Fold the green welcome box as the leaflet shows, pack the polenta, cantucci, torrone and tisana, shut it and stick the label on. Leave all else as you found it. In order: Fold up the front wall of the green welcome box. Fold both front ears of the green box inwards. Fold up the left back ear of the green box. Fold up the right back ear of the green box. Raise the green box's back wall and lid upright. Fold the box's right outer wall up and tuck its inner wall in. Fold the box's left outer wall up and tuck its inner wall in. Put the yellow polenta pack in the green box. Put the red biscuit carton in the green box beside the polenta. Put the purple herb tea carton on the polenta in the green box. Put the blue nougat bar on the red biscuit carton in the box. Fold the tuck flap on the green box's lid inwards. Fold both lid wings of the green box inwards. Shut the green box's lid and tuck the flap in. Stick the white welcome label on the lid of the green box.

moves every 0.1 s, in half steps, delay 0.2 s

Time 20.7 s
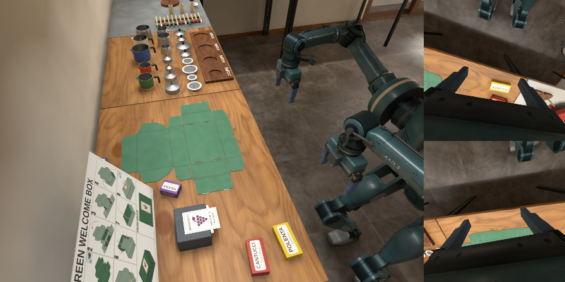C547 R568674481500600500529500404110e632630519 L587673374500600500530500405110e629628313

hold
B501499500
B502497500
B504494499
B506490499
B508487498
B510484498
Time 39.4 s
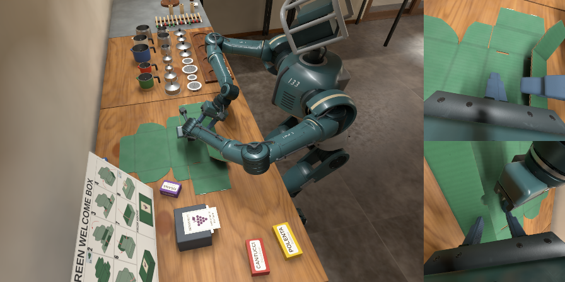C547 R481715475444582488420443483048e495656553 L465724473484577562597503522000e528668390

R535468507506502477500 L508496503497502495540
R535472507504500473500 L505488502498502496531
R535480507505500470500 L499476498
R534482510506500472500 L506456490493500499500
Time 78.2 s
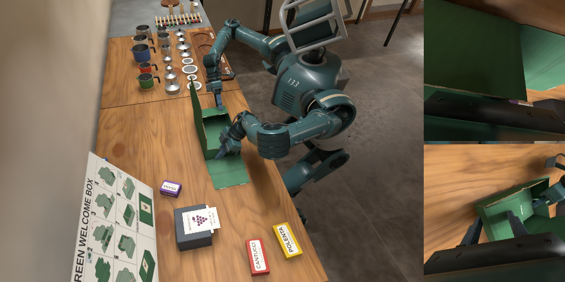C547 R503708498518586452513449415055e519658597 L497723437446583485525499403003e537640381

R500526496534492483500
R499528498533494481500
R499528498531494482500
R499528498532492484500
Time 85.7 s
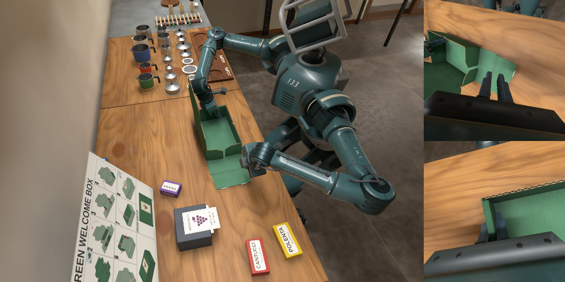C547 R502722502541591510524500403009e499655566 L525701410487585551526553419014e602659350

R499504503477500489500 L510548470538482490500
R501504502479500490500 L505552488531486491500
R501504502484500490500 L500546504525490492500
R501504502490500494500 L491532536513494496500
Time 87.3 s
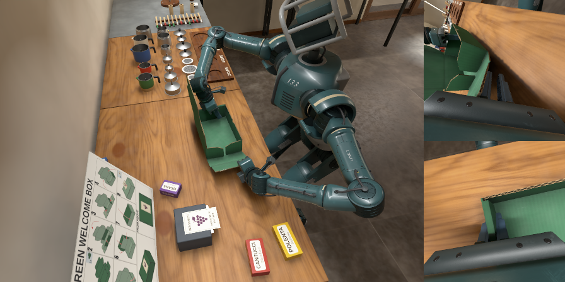C547 R502722502542590509524498403009e499654567 L522720424479557579543578455013e597662350

R501518502 L490486538508498498500e478498500
L494494523505498497500e484498499
R501514502511500490500 Le496498500
hold
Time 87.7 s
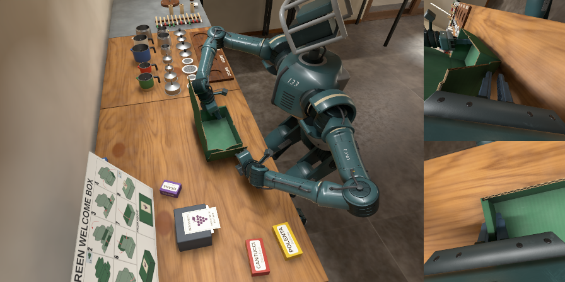C547 R502723502538592510524501403009e499654566 L521716432479554582544580459013e593661350

L498502501
L498500501500500500540
L496498504500500500540
L494494505500500500540
L492490506500500500533
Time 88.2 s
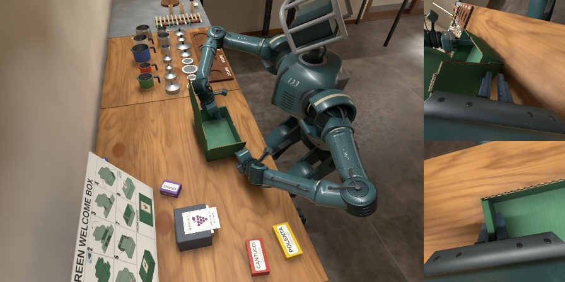C547 R502723502538592511524501403009e499654565 L521715433479553582545580460013e592661350

L492490506
R504514504 L492490506
L494492505
L495492507
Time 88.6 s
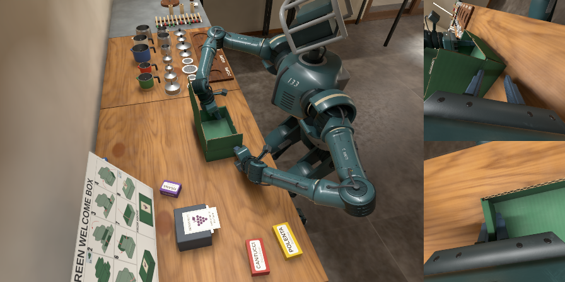C547 R502723501538592510523501403009e499654565 L520714434479554582545580460049e591661350

L495490507
L495482507
L493474508
L487478515498500501500
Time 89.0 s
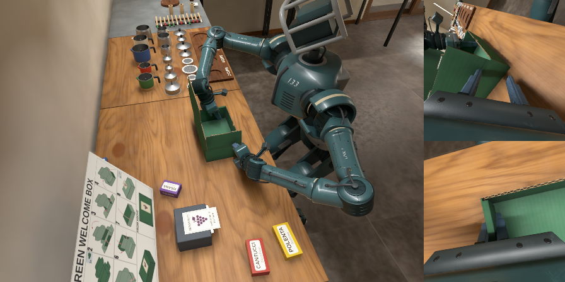C547 R502723501538592510523501403009e499654565 L519712435479553582545580460055e589660350

L482488522496502502500
L482494522495502503500
L487498518488504504500e466480508
L495500516478508504500e462468510
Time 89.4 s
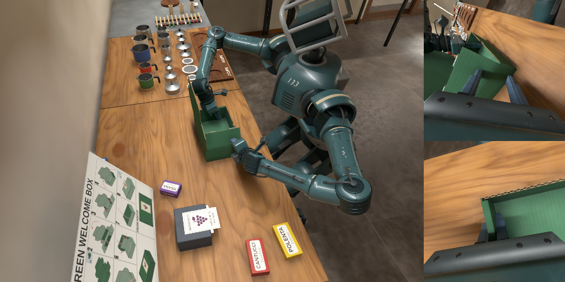C547 R502723501538592510523501403009e499654565 L517707438479555581544579458054e586658351

L498504514470512506500e461462511
L501506515468516507500e457458513
L504510513466516504500e452456520
L504512512466518499500e445454525
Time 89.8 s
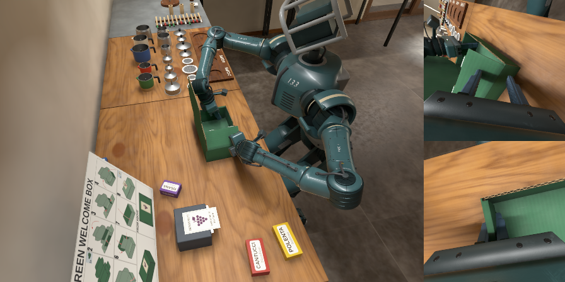C547 R502723501538592511523501403009e499654565 L515707441481565573539574445055e579652352

L503512510467518496500e442454531
L502514508467516492500
L499518507468514485500
L498522505471512479500
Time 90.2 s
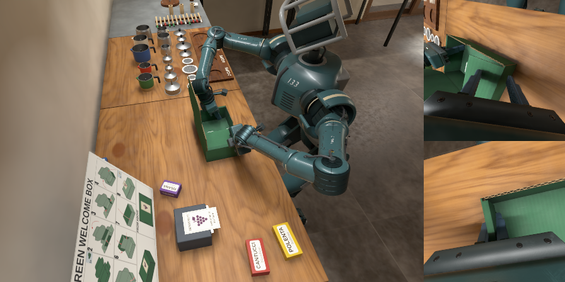C547 R502723501538592511524502403009e499654565 L516708444488581558530558425055e569643357

L497524504476510474500
L499526503479508470500
L498526501479506468500
L498528501479506468500
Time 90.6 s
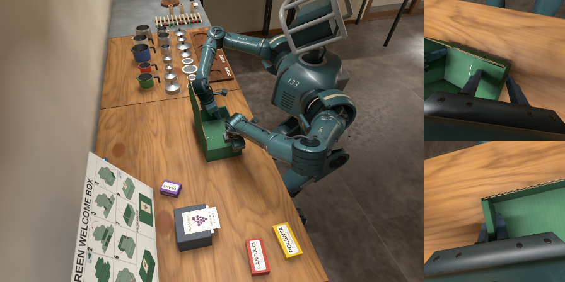C547 R502723501538592511524502403009e499654565 L515711445505592540529537412055e555636366

L498528501479508470500
L500526500480508474500e450502552
L502522499483508479500
L501516497
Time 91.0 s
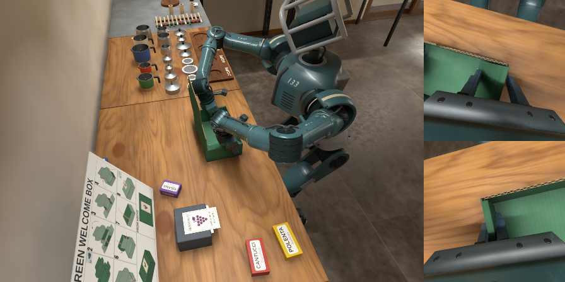C547 R502723501538592511524502403009e499654565 L515716446525593527531519407055e542637377

L499508498496502496500
L499504498
L499502498500500500500
L499504498
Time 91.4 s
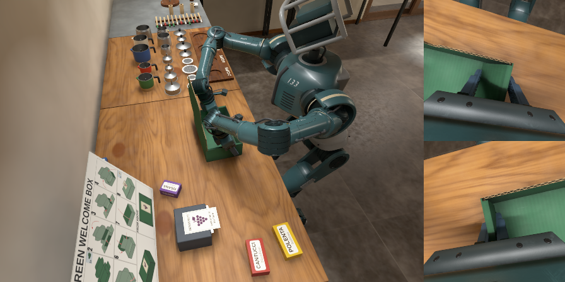C547 R502723501538592511524502403009e499654565 L516719446537591517528506404055e537637383

L499502498500500500460
L500504496498500496460
L502506490497502495460
L503508487497502495460
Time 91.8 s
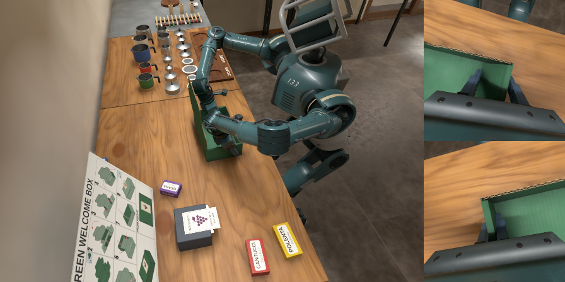C547 R502723501538592511524502403009e499654565 L516719446537591517528507404054e537637383

L500508491497502495490
L499508494496502497490
L502508490495502498490
L502506486495502498490
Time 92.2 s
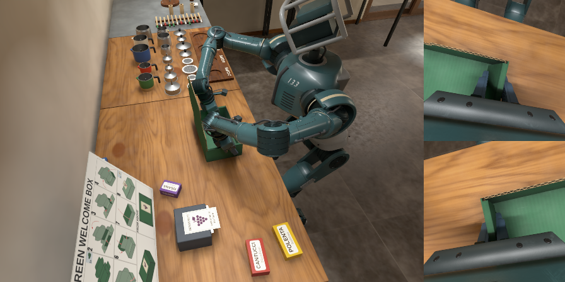C547 R502723501538592511523502403009e499654565 L516720444541590515527504404027e536638383

L503508483494502496490
L504508485494502496490
L504508487494500496490
L504508489495500498490
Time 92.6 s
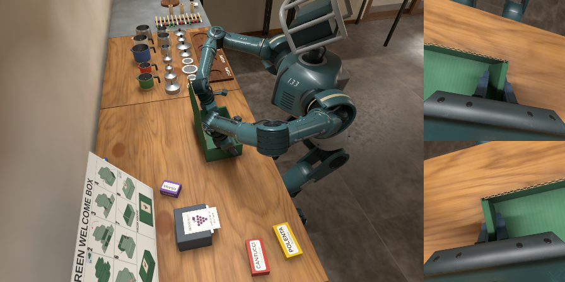C547 R502723501538592510523501403009e498654565 L516720443541590514526503403023e536638383

L504510489494500496490
L503510492494500496490
L503510492492500497491
L503510492492500497491
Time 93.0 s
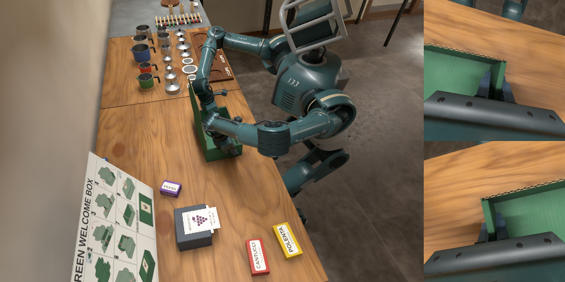C547 R502723501538592510523501403009e498654565 L517720442541590514525503403018e537638382

L504510494494500496492
L502510495495500498492
L502510495495500498493
L503510496495500498494
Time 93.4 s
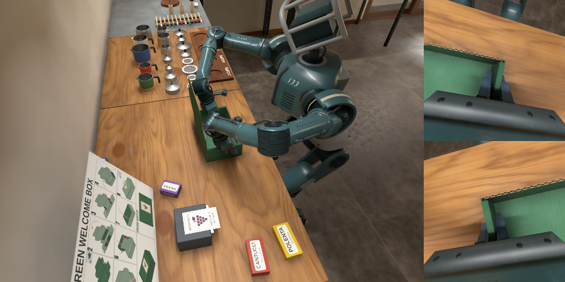C547 R502723501538592510523501403009e498654565 L517719442542590513525502403014e537638382

L502510499497500499495
L500510500499500498495
hold
hold
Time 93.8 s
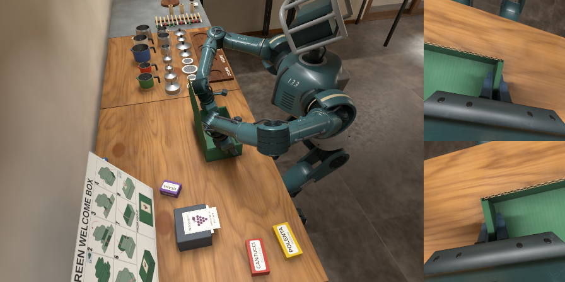C547 R502723501538592510523501403009e499654565 L517720441542590511525500403009e536638383

hold
L500516500502500499510
L500522500
L501524502
L498518501
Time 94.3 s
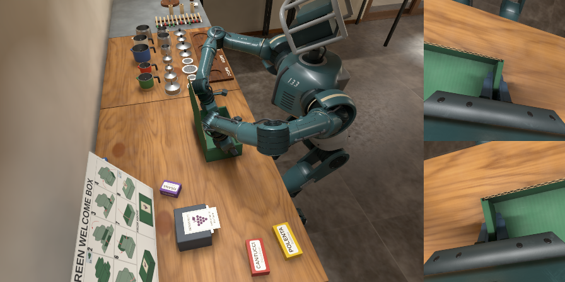C547 R502723501538592510523501403009e498654565 L517720441542590511525500403012e536638383

L500522500e494506505
L502528499498500496491
hold
hold
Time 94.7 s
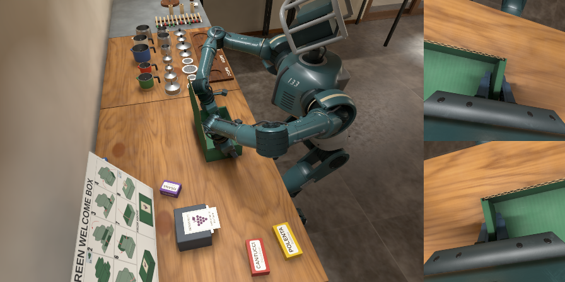C547 R502723501538592510523501403009e498654565 L517723441540591511525501403019e536639383

L504510500
L504500500504500489497
L505498502
L505498502502500490495
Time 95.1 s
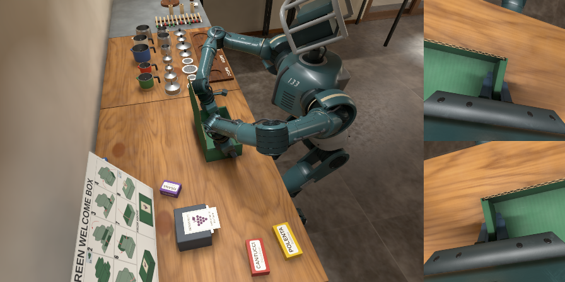C547 R502723501538592510523501403009e498654565 L516724441538592509525499403010e536638384

hold
hold
R503516505510500493531 L503500501503500492540
L503502501503500492540
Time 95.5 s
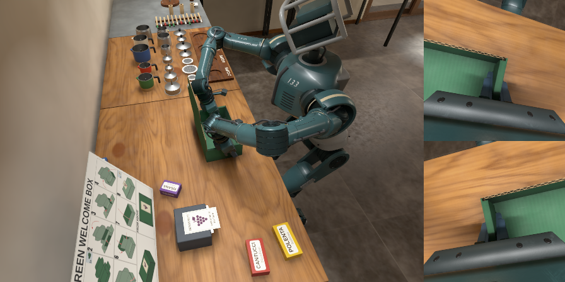C547 R502723501539591511524501403009e498654565 L517723441539591510526500403009e536639383

L502502499501500493540
L502504499499500494540
L500504500500500496540
L500506500503500496540
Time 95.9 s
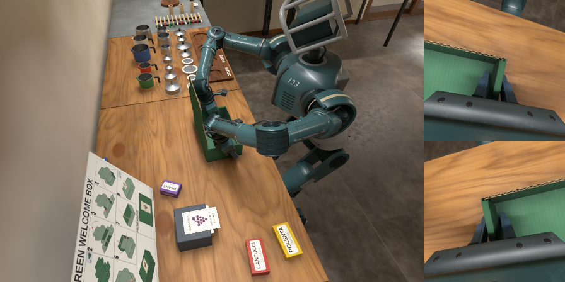C547 R502723501538591513524503403030e498654564 L517723441540591511526500403029e536639383

L500506500503500496532
hold
hold
hold
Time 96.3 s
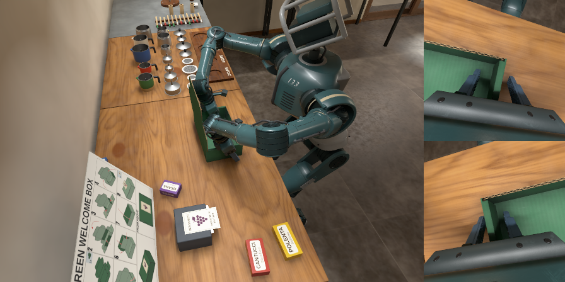C547 R502723501538591513523504403040e498654564 L517723441541591511526500403065e536639383

hold
hold
R505506502502500490500 L499496498500500500500
R504492500496498488500 L501478497498500505500
R504470498493496499500 L498450496494498519500e528452493
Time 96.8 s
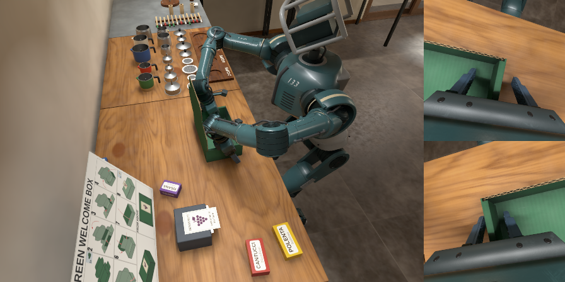C547 R502723501538591513523504403040e498654564 L517723441541591511525500403079e536639383

R501444497491496518500 L495424498489500537500e546422493
R494420496488498535500 L489408492487502547500e560414490
R484406495487500547500 L484404481488506548500e571424485
R474410511488502544500 L495428458492516538500e573456468
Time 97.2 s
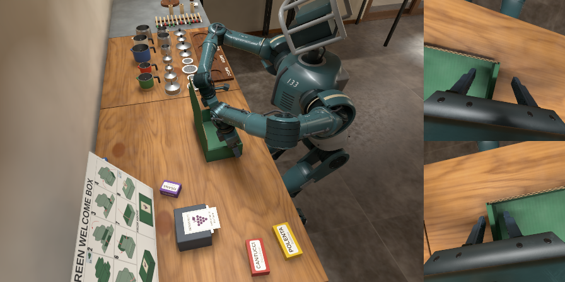C547 R502714501531595509526500403040e500651567 L516710441522597506525500403079e542629381

R467426541490502534500 L519466430496532520500e577498439
R464452572495502521500 L534498411498542505500e578532423
R466478593 L540512406500546500500e580560418
R470494597501502502500 L544514404500548500500e586576421
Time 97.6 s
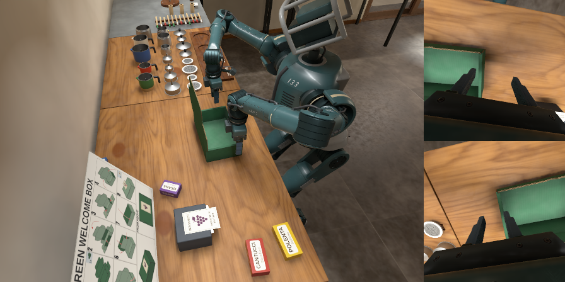C547 R497698505504600501525500403040e507640578 L517698432500600500513500401079e558620374

R474498587 L544514404500548500500e592586429
R483500560 L543516403499546498500e594586446
R491502527 L543516403499546498500e600586459
R498502505 L543514403497546499500e599578475
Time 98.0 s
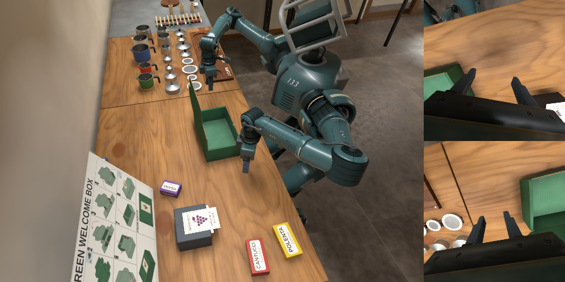C547 R490695526500600499523499403040e518643593 L527700409499600501474500403079e577635357

L545514402497546499500
L543514403497548499500
L543514403499548498500
L542514401499546498500
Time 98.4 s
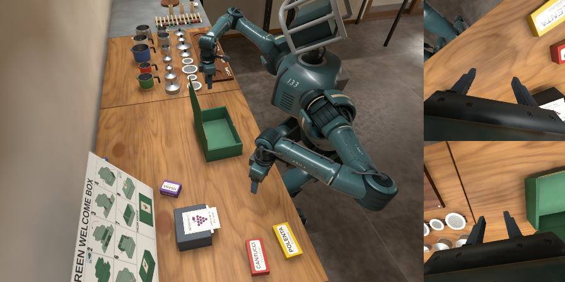C547 R490695528500600500524500403040e520644595 L536703388499600501443500418079e599653351

L544514400496546497500
L545514402496546497500e559536520
L545514402497546499500e555524521
L541512408499544498500e545514518
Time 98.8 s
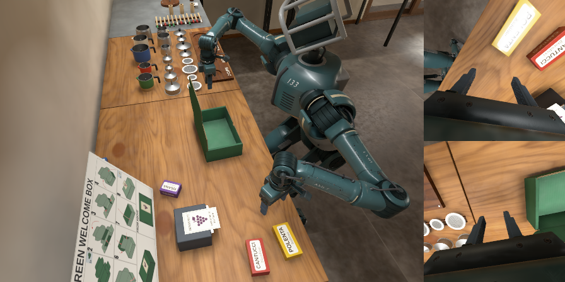C547 R490695527500600500524500403040e520644595 L546706367499600500418500442079e616669353

L536510419499538498500e531504513
L523508444499526498500
L511504472
hold
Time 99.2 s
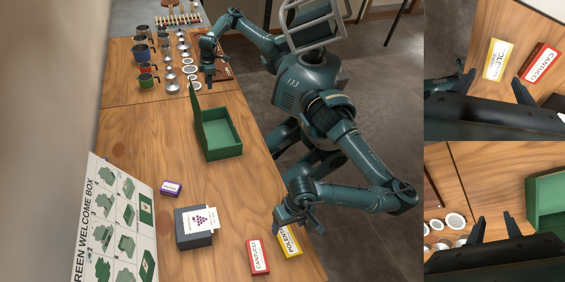C547 R490695527500600500524500403040e520644595 L554709349500600501405500469079e626673357

L500500500498500501500
hold
hold
hold
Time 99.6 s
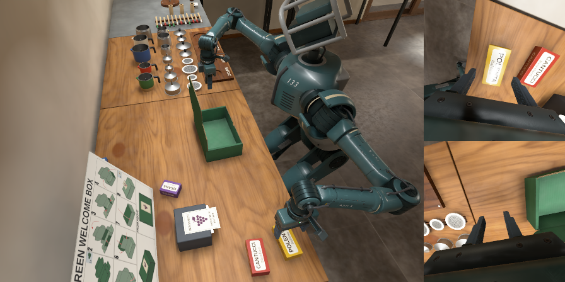C547 R490695527500600500524500403040e520644595 L555709347500600500404500472079e627673358

hold
hold
L502500499
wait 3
L499524498
L498550496502500499500
L500560496
L499554498
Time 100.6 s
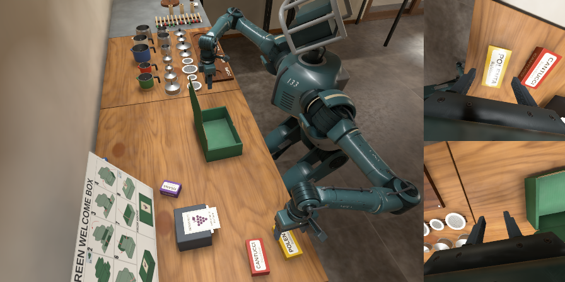C547 R490695527500600500524500403040e520644595 L555712347500600500404500472079e627673358

L500542500
L500530500e501506502
L500516500
hold
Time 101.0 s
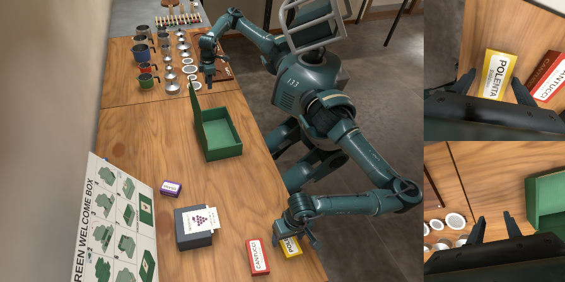C547 R490695527500600500524500403040e520644595 L555723346500600500404500472079e629672358

L500500500
hold
L500500500500500500474
hold
hold
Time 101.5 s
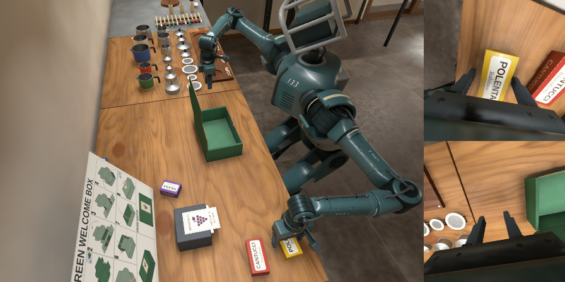C547 R490695527500600500524500403040e520644595 L555724346500600500404500472079e629673359

hold
hold
L500500500500500500497
L500498500
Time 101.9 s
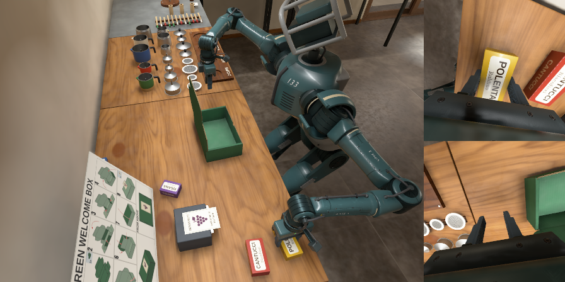C547 R490695527500600500524500403040e520644595 L555724346500600500404500472055e629673359

L500486500
L500468500
L500440500
L497416504
L489406519499492498500
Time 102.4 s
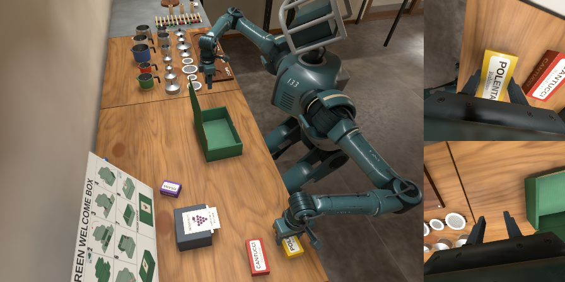C547 R490695527500600500524500403040e520644595 L555721346500600500404500472054e629673359

L479414539499484498500
L468442565500474500500
L458472586500466500500
L454492595500462500500
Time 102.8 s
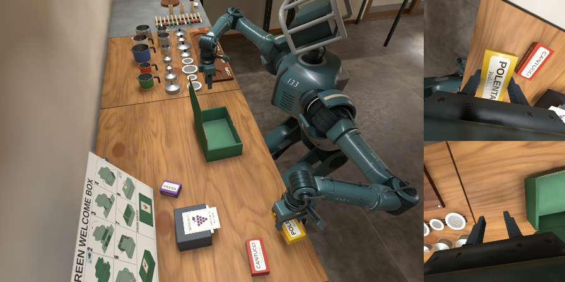C547 R490695527500600500524500403040e520644595 L552701352500600500407500464054e624670356

L452498596502460499500
L451500598503460501500
L451500598501460502500
L451500598500460500500
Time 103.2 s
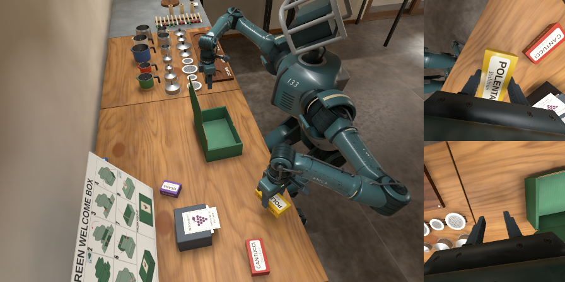C547 R490695527500600500524500403040e520644595 L542699372501600500421500439054e613663352

L453500597502462499500e406452500
L450498597503462501500
L450498597501460502500
L451500598502460499500
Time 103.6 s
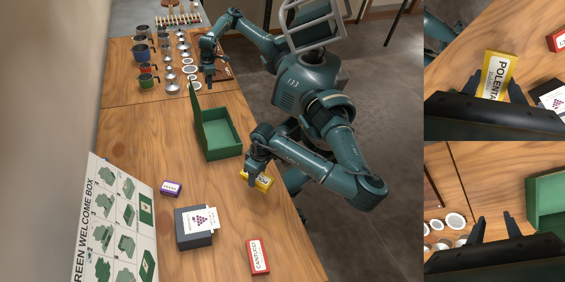C547 R490695527500600500524500403040e520644595 L532699391501600500439500421054e594654350

L450500597503460501500e396454538
L450498597501460502500e398458547
L450498597501460502500e399464557
L450500597503462501500e405470565
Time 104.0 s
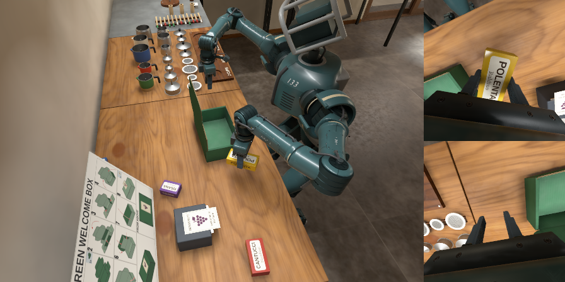C547 R490695527500600500524500403040e520644595 L520698415501600500468500405054e571644356

L448498598501460502500
L448498598500460500500
L448500598501462502500
L451512594501462502500
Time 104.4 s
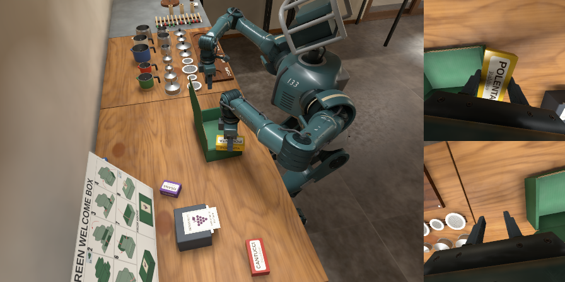C547 R490695527500600500524500403040e520644595 L509698436501600499497499400054e550637370

L456530582503466501500e442500576
L470562553503478501500
L487590522501490502500
L495594503
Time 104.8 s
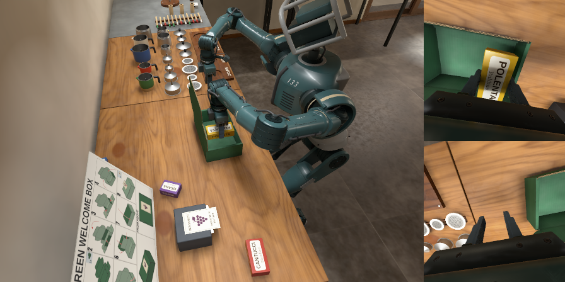C547 R489695528500600500524500403040e520644595 L500702454501600500522500403054e535635387

L499576498
L500552500
L500534500e496510504
hold
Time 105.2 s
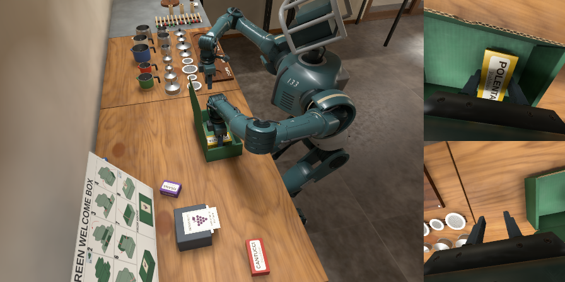C547 R490695527500600500524500403040e520644595 L499719456500600500525500403054e529644390

L500502500500500500497
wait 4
L500502500500500500525
hold
hold
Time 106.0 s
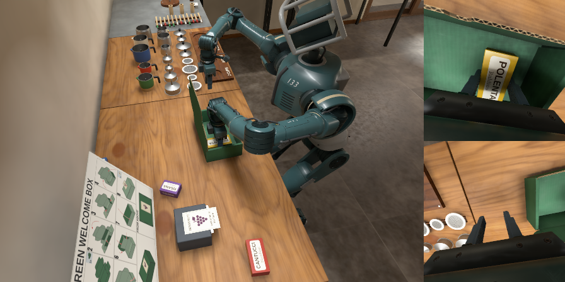C547 R490695527500600500524500403040e520644595 L499723456500600500525500403054e529645391

hold
L500500500
hold
L499480498
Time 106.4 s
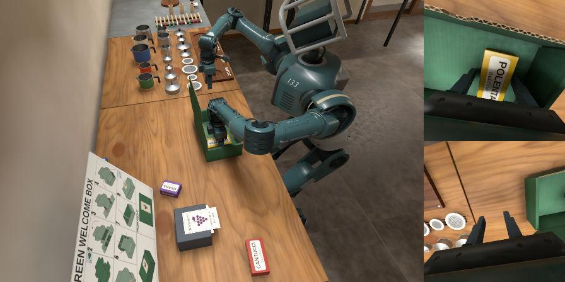C547 R490695527500600500524500403040e520644595 L499724456500600500525500403079e529645391

L499442498
L500408500
L501396497
L506408477500496500500e530456479
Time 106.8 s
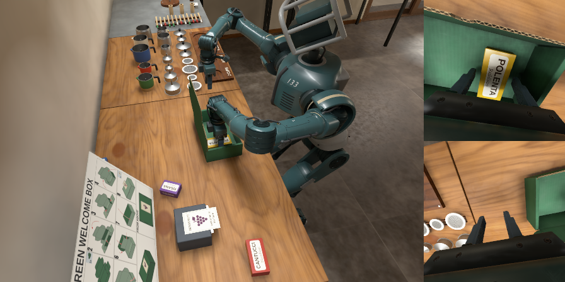C547 R490695527500600500524500403040e520644595 L499718456500600500525500403079e530643390

L516434443500492500500e545466455
L525462416500488500500e558484433
L529486401499486498500e566502422
L529498396499486498500e572512424
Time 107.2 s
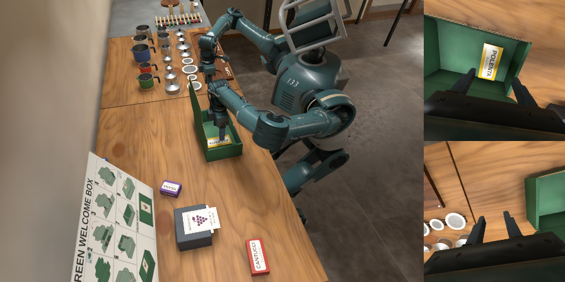C547 R490695528500600500524500403040e520644595 L501699450500600500528500404079e537634385

L530500395500484500500e577514430
L530502395500482500500
L528504394499478498500
L526508395499472498500
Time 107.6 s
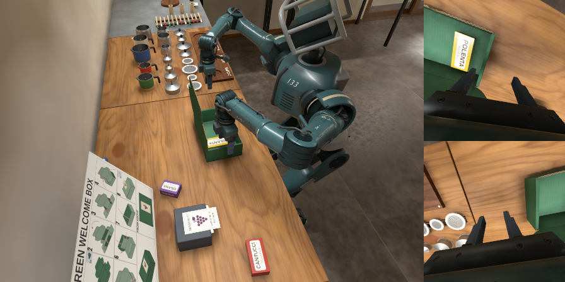C547 R490695527500600500524500403040e520644595 L507697428500600501538501408079e553635368

L526510395497466499500
L525512394498460501500
L521512394500456500500
L521514394500454500500e572528479
